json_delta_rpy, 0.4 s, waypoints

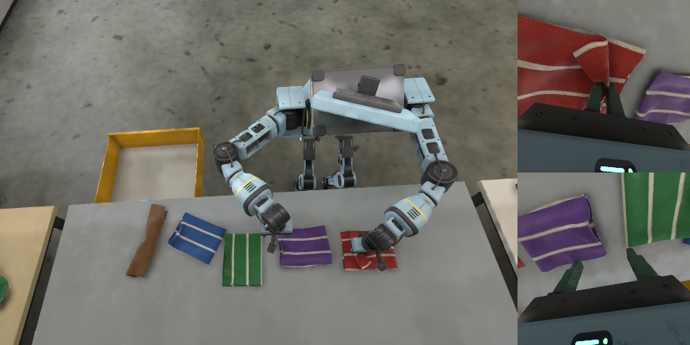R 549 -338 911, 0 1 -100, -1 -100 -1, 79. L 611 -24 826, 0 -17 -99, 1 -99 17, 10. Base. Camera 828 -361 2000, -45 -3 -89, 4 100 -5

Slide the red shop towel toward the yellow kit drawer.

{"right": {"position": {"x": 0.0, "y": 0.3, "z": 0.3}, "rotation": {"roll": -0.1, "pitch": 0.1, "yaw": -0.1}}, "left": {"position": {"x": 0.2, "y": -4.3, "z": 0.0}, "rotation": {"roll": -1.0, "pitch": 0.1, "yaw": 0.0}, "grip": 0.23}, "base": {"forward": 0.1, "left": 0.0, "turn_left": 0.0}}
